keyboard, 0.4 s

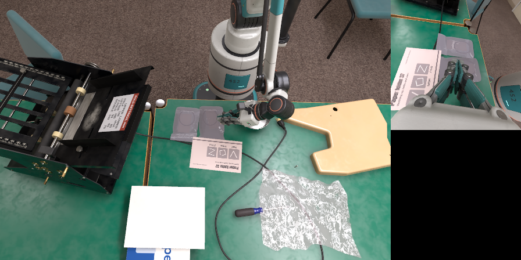R 129 966 550, -71 68 20, 25 -2 97, 1. Camera 1078, 1 89 46, 100 -1 0

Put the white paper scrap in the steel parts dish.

> d82 f18 w37 k2 q5 l6 z3
